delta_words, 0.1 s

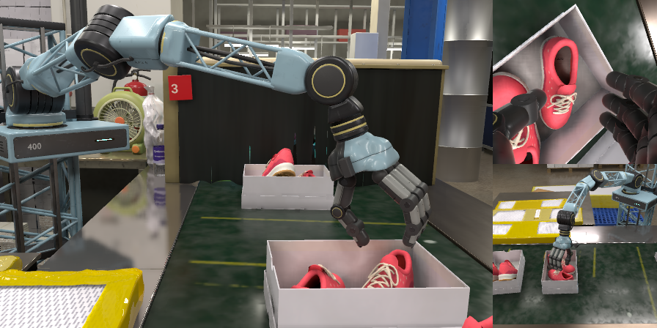R 246 258 753, 36 93 -10, 74 -35 -57, 71, tips 0 -48 176, 30 47 178, 0 46 178, -30 46 178. Camera 406, 0 19 98, 100 -1 0

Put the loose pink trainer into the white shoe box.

R left 17 up 49 away 11 tipaway 0 open 1i500500500m500500500r500500500
